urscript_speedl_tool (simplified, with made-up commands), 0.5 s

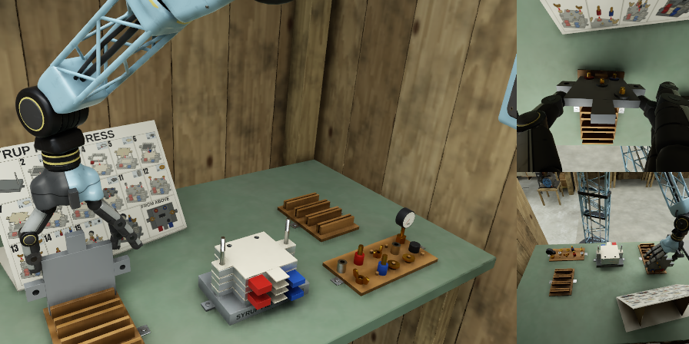R -315 491 704, 3 100 1, 83 -3 55, 120, tips 0 -74 177, 30 103 174, 0 70 179, -30 103 172. Base. Camera 1481, 2 40 91, 100 -6 0

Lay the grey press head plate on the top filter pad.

speedl(in_tool([0.000, 0.009, -0.207, 0.00, 0.00, 0.00]), a=5)
rq_move(79)
set_thumb([0.000, 0.000, 0.000])
set_index([0.000, -0.001, 0.002])
set_middle([0.000, 0.000, 0.000])
set_ring([0.000, -0.014, 0.005])
set_base([0.000, 0.000, 0.000])
